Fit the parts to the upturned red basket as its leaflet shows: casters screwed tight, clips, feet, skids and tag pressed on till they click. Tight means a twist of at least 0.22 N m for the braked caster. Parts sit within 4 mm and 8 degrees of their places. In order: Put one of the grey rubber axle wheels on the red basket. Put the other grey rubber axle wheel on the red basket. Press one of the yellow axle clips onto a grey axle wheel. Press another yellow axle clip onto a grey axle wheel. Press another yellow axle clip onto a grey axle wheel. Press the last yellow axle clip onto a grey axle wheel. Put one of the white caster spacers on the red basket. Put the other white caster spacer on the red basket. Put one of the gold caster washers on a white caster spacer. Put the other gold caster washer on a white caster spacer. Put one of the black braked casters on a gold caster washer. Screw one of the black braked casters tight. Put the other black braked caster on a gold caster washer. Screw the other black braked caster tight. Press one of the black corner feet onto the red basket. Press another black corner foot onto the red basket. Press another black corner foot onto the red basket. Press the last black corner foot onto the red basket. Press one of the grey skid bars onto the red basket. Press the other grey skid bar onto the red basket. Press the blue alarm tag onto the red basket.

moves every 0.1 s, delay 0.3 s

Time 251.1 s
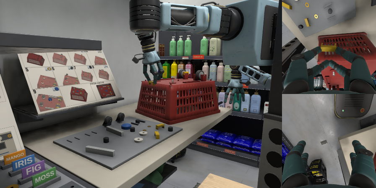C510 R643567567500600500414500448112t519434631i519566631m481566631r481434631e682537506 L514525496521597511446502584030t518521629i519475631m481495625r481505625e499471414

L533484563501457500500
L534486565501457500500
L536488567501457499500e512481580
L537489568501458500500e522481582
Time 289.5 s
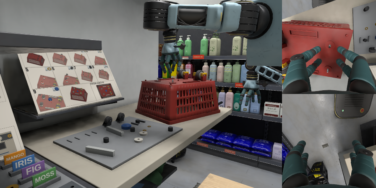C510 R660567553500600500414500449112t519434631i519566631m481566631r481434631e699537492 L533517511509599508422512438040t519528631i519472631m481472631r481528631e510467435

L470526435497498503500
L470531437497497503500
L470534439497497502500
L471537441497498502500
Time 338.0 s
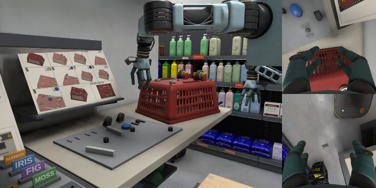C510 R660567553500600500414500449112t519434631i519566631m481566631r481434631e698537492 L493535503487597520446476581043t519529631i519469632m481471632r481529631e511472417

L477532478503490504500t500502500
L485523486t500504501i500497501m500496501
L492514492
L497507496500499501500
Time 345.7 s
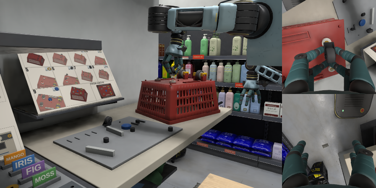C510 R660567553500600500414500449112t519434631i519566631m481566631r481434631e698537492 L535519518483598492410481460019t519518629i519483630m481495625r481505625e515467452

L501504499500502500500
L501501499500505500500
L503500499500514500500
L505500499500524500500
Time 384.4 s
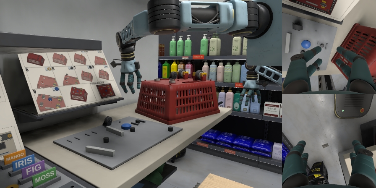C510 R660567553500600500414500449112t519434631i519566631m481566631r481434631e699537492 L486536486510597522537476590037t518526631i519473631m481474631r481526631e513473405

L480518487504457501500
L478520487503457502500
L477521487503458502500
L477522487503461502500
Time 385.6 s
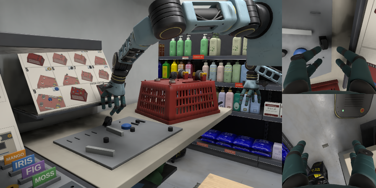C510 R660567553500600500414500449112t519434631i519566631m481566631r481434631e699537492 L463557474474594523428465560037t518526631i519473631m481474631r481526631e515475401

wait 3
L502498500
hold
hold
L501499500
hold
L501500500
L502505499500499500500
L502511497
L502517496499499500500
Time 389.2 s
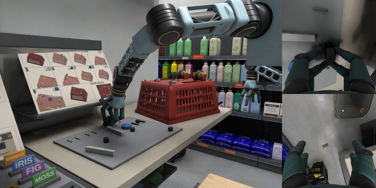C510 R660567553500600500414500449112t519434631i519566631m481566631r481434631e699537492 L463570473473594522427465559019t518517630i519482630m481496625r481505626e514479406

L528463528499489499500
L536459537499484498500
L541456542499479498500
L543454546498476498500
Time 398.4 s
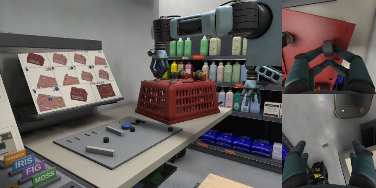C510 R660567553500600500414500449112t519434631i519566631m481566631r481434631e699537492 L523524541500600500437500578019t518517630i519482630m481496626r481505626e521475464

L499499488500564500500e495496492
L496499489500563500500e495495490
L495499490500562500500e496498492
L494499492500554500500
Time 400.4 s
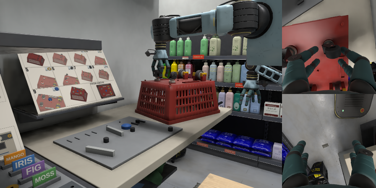C510 R660567553500600500414500449112t519434631i519566631m481566631r481434631e699537492 L524524540500600500449500586052t518534631i519466631m481467631r481533631e520474463

L490499500500433500500t501494500i500506500m500506500r500494500
L491499498500439500500t501488500i500512500m500512500r500488500
L493500497500448500500t500488500i500512499r500488500
L496500497500466500500t500488500i500513499m500512500r500488500
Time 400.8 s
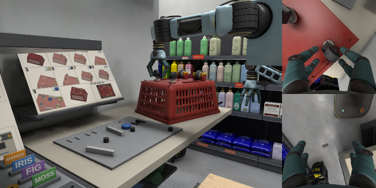C510 R660567553500600500414500449112t519434631i519566631m481566631r481434631e699537492 L521524542500600500402500520052t518534631i519466631m481466631r481534631e522475465

Lt500488500i500513500m500512500r500488500
Lt500497499i500505499m500504499r500495499
Lt500489495i500517493m500516494r500483493
Lt500478489i500532482m500529484r500471483
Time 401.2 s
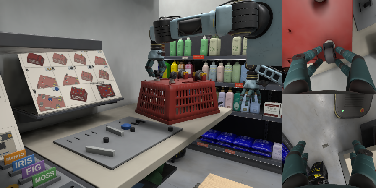C510 R660567553500600500414500449112t519434631i519566631m481566631r481434631e699537492 L518524542500600500410500456029t519522631i519477631m481477631r481522631e522475465

Lt500472484i500540473m500536476r500465475
Lt500473485i500538474m500526482r500475482
L500498498t500471485i500541473m500526482r500474482
Lr500475483
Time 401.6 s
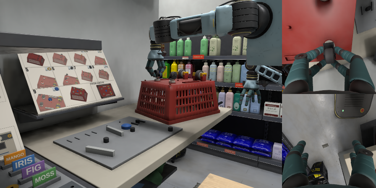C510 R660567553500600500414500449112t519434631i519566631m481566631r481434631e699537492 L518524542500600500412500453020t519519630i519482630m481493627r481506626e522475465

hold
hold
L503498499500512500500
L505498500500526501500
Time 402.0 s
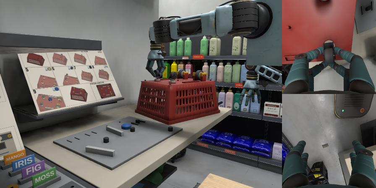C510 R660567553500600500414500449112t519434631i519566631m481566631r481434631e699537492 L517524542500600500412500453019t519517630i519483630m481494626r481504625e521475465

L508498500500543501500
L509498499500554501500
L510498498500560500500
L511498496500562500500
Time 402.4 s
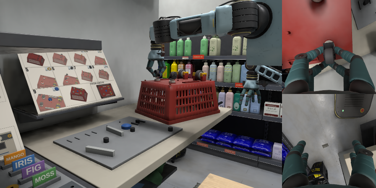C510 R660567553500600500414500449112t519434631i519566631m481566631r481434631e699537492 L518524542500600500405500470019t519517630i519483630m481494626r481504626e521475465

L510498494500563500500
L509498493500564500500
L508498491500564501500
L507498490500563501500
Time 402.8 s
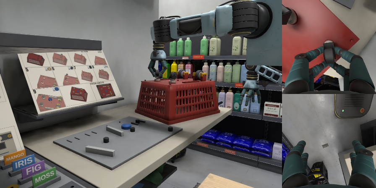C510 R660567553500600500414500449112t519434631i519566631m481566631r481434631e699537492 L522524542500600500408500540019t519518630i519483630m481494626r481504626e521475465

L505498489500563501500
L503498488500563500500
L501498488500563500500
L499498488500563500500e495494492
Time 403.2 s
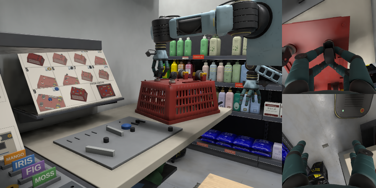C510 R660567553500600500414500449112t519434631i519566631m481566631r481434631e699537492 L524524539500600500463500593019t519518630i519483630m481494626r481504626e520475463

L497498489500564500500e496496493
L496498490500562500500e496496492
L495498492500554500500
L496498494500543500500t500478490i500533481m500520487r500480487
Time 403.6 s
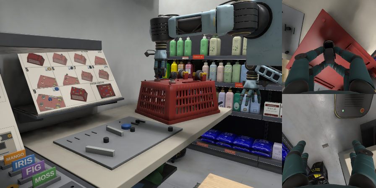C510 R660567553500600500414500449112t519434631i519566631m481566631r481434631e699537492 L524524536500600500538500593019t519518630i519483630m481494626r481504626e518474459

Lt500492497i500512495m500507496r500493496
L500498498501505500500t500501500i500499500m500499500r500501500
L503498500501483500500t500503500i500497500m500497500r500503500
L505499502501465500500t500505500i500495500m500496500r500505500
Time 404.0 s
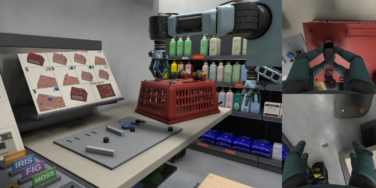C510 R660567553500600500414500449112t519434631i519566631m481566631r481434631e699537492 L522524533500600499585500553019t519518630i519483630m481494626r481504626e517473457

L506499505500449500500t500516500i500484500m500480503r500521503
L506500508500439500500i500486500m500478504r500523504
L505500509500434500500t500510501m500480504r500521504
L503500510500432500500i500496500m500487502r500513502
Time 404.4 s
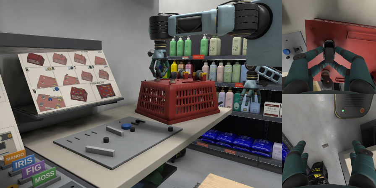C510 R660567553500600500414500449112t519434631i519566631m481566631r481434631e699537492 L523524534500600500571500571028t519522630i519479631m481490626r481508626e517473457

L501499510500431500500r500507501
L499499510500431500500r500504501
L496499509500431500500
L494500508500431500500
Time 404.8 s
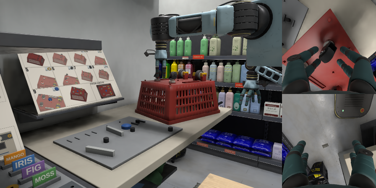C510 R660567553500600500414500449112t519434631i519566631m481566631r481434631e699537492 L524524537500600500499500600052t519535631i519466631m481469631r481530630e518474460

L492500506500431500500r500501500
L492499504500432500500m500499500
L491499502500432500500
L490499500500433500500t500494500i500506500m500506500r500494500
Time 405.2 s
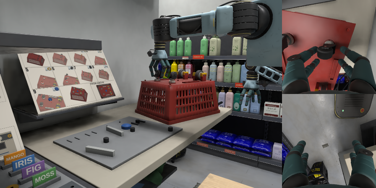C510 R660567553500600500414500449112t519434631i519566631m481566631r481434631e699537492 L523524541500600500425500566052t519535631i519466631m481467631r481533631e521474464

L491499498500438500500t500488500i500512500m500512500r500488500
L492499497500448501500t500488500r500488500
L495499497500468501500t500488500i500512500m500512500r500488500
L498499498500487500500t500488500i500512500m500512500r500488500
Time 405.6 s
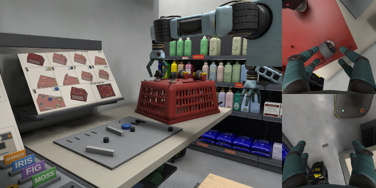C510 R660567553500600500414500449112t519434631i519566631m481566631r481434631e699537492 L519524542501600500401501489048t519532631i519468631m481468631r481532631e522475465

L500499499500496500500t500496499i500505499m500505499r500495499
Lt500487495i500519493m500518493r500482493
L503500500500509500500t500477488i500534481m500530482r500469482
L505500500500524500500t500471484i500541473m500536475r500464475
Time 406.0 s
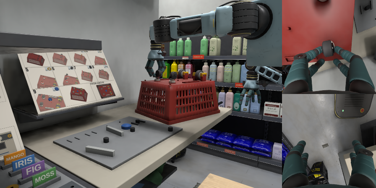C510 R660567553500600500414500449112t519434631i519566631m481566631r481434631e699537492 L518524541500600500411500454023t519519632i519480631m481482631r481518631e521475465

L508499500500541500500t499473485m500526482r500474482
L510499500500554500500t499471485i500542473m500526482r500473481
L511499499500561500500
L511499497500563500500
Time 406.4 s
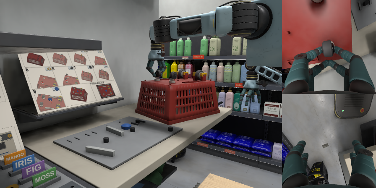C510 R660567553500600500414500449112t519434631i519566631m481566631r481434631e699537492 L518524542500600500405500469019t519517630i519482630m481495625r481505626e521475465

L511499495500563500500
L510499493500563500500
L509499491500563500500
L508499490500564500500
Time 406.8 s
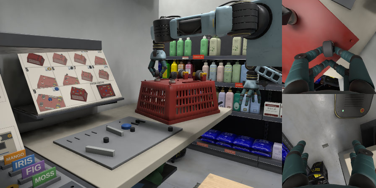C510 R660567553500600500414500449112t519434631i519566631m481566631r481434631e699537492 L521524542500600500408500540019t518517630i519482630m481495626r481505626e521475465

L506499489500564500500
L504499489500564500500
L501499488500563500500
L500499488500563499500
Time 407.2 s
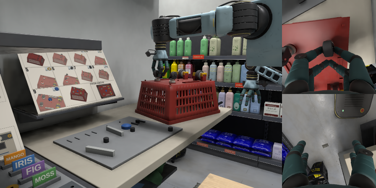C510 R660567553500600500414500449112t519434631i519566631m481566631r481434631e699537492 L524524539500600500462500593019t518517630i519482630m481495626r481505626e520475463

L497499489500563499500
L496499490500562500500e496496492
L495499492500554500500
L496499494500543500500t500478490i499534482m500521487r500479487
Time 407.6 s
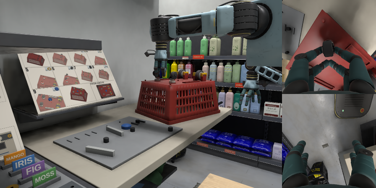C510 R660567553500600500414500449112t519434631i519566631m481566631r481434631e699537492 L524524536500600500538500593019t518517630i519482630m481495626r481505626e518475459

Lt500492497i500513495m500508496r500492496
L500499498500505500500t500501500i500499500m500499500r500501500
L503499500500483500500t500503500i500497500m500497500r500503500
L505499502500465500500t500505500i500495500m500495500r500505500
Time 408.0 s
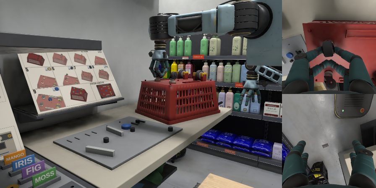C510 R660567553500600500414500449112t519434631i519566631m481566631r481434631e699537492 L522524533500600500585500553019t518517630i519482631m481495626r481505626e517473457

L506499505500449500500t500517500i500483500m500479503r500521503
L506500507500439500500t500517500i500485500m500478504r500523504
L505500509500434500500t500510500i500490500m500480504r500521503
L503500510500432500500t500502500m500488502r500513502
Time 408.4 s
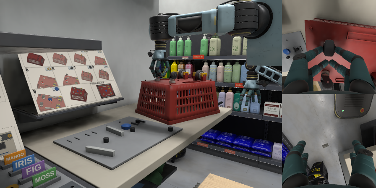C510 R660567553500600500414500449112t519434631i519566631m481566631r481434631e699537492 L523524534500600500571500571028t518521630i519478631m481491626r481509627e517474457

L500499510500431501500m500493501
L498499510500431501500
L496499509500431501500r500502500
L495499508501431500500
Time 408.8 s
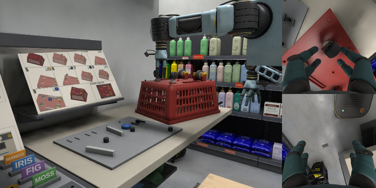C510 R660567553500600500414500449112t519434631i519566631m481566631r481434631e699537492 L525525537501600499499501600053t518534631i519466631m481469631r481531631e519474460

L493499506501432500500m500499500
L491499504500432500500
L490500502500431500500
L490500500500432500500t500494500i500506500m500506500r500494500
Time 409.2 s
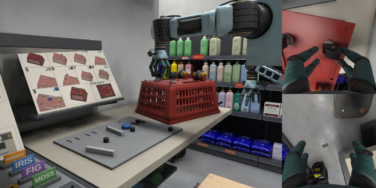C510 R660567553500600500414500449112t519434631i519566631m481566631r481434631e699537492 L523524541500600500425500566052t518534631i519466631m481467631r481534631e521475464

L491500498500439500500t500488500i500512500m500512500r500488500
L493499497500449500500t500488500i500512500m500512500r500488500
L495499497500467500500t500488500i500512500m500512500r500488500
Lt500489500i500512500m500512500r500488500
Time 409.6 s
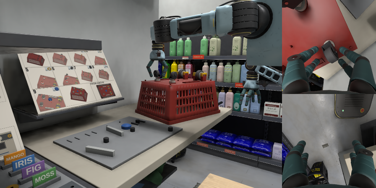C510 R660567553500600500414500449112t519434631i519566631m481566631r481434631e699537492 L519524542500600500401500489047t518531631i519468631m481468631r481532631e522475465

L500499499500495500500t500497500i500506499m500506499r500494499
L501499499t500489496i500518493m500517493r500483493
Lt500479488i500533481m500529482r500471482
L501500499500502501500t500473484i500540474m500535476r500465476
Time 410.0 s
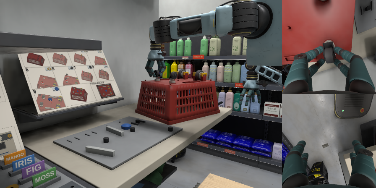C510 R660567553500600500414500449112t519434631i519566631m481566631r481434631e699537492 L518524541500600500412500453023t518519631i519480632m481483631r481518631e521475465

L503499500500512501500t500474485i500538475m500525482r500475482
L505499500500525500500t500471485i500541473m500526482r500474482
L507498500500542500500
L510498500500554500500
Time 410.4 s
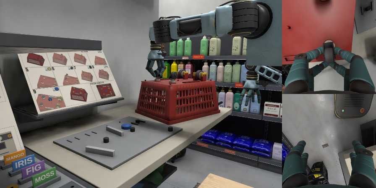C510 R660567553500600500414500449112t519434631i519566631m481566631r481434631e699537492 L518525541500600500411500454019t518518629i519482630m481495625r481505625e521475465

L511499498500561500500
L511499497500563500500
L510499495500563500500
L509499493500563500500
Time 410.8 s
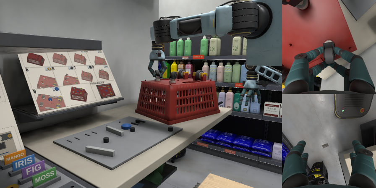C510 R660567553500600500414500449112t519434631i519566631m481566631r481434631e699537492 L520525542500600500400500503019t518517630i519482630m481495626r481505626e522475465

L508499491500563500500
L506499490501563500500
L504499489501563500500e494496490
L503499489501563500500
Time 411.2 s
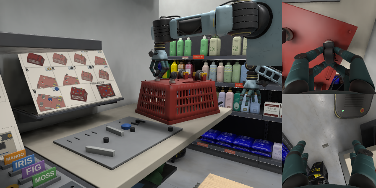C510 R660567553500600500414500449112t519434631i519566631m481566631r481434631e699537492 L523525541500600500430501572019t518517630i519482630m481495626r481505626e521475464

L501499489500563500500
L499499489500564500500
L496499489500564500500
L495499490500562500500
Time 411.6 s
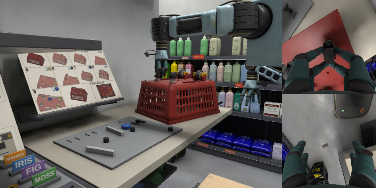C510 R660567553500600500414500449112t519434631i519566631m481566631r481434631e699537492 L525525537500600500500500600019t518517630i519482630m481495626r481505626e519474461

L495499492501554500500
L495499494501543500500t500478490i500533482m500521487r500479487
Lt500492497i500512495m500507496r500493496
L500499499500504500500t500501500i500499500m500499500r500501500
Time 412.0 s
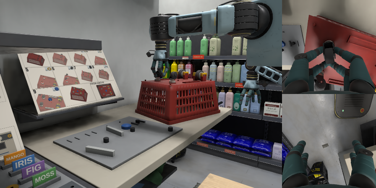C510 R660567553500600500414500449112t519434631i519566631m481566631r481434631e699537492 L523525534500600499569500572019t518517630i519482630m481495626r481505626e517474458

L503499501500482500500t500503500i500497500m500497500r500503500
L505499503500465500500t500505500i500495500m500495500r500505500
L506499505500450500500t500516500i500484500m500479503r500520503
L506499507500440500500t500515501m500477504r500522504
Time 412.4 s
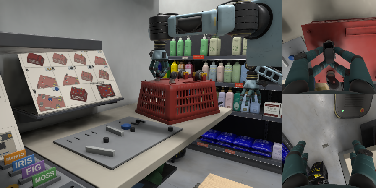C510 R660567553500600500414500449112t519434631i519566631m481566631r481434631e699537492 L522525533500600500585500553023t518519630i519481630m481494626r481507626e517474456

L505499509500434500500t500509501i500490500m500479504r500521504
L503500510500432500500m500487502
L500500510500431500500r500507501
L499499510500431500500
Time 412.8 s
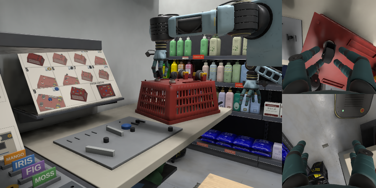C510 R660567553500600500414500449112t519434631i519566631m481566631r481434631e699537492 L524525535500600500540500592049t518533630i519468631m481476629r481524629e518474458

L496499509500431500500
L495499508500431500500m500499500r500502500
L493500506500431501500
L492499504500432501500
